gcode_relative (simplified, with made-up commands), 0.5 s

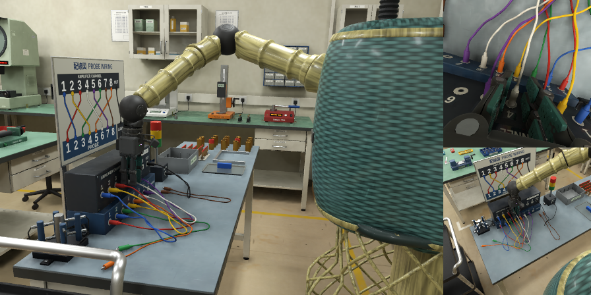R 763 -66 128, 6 0 -100, -4 100 0, 26. Base. Camera 256 945 492, 19 -95 -22, -98 -21 3

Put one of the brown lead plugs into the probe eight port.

G91 G1 X-21.4 Y-59.8 Z26.4 A-0.1 B0.4 C-0.5 S26.5
